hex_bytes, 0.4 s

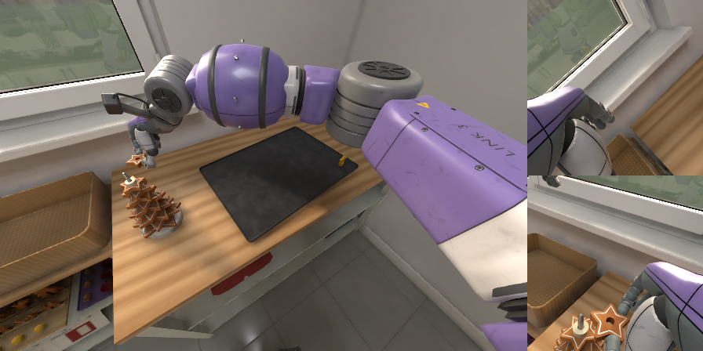R -280 279 304, -29 91 -28, -70 0 72, 14, tips 18 27 106, 17 66 108, 6 44 64, -10 42 58. L -491 163 239, 0 100 0, 29 0 -96, 96, tips 15 12 123, 21 -106 124, 4 -106 125, -13 -107 122. Base. Camera 508, 0 73 68, 100 0 0

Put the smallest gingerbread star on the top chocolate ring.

8AC83484A81B7917DBE40800800800800800800800800800800800800800800800800800800000800800800800800800800800800800800800800800800
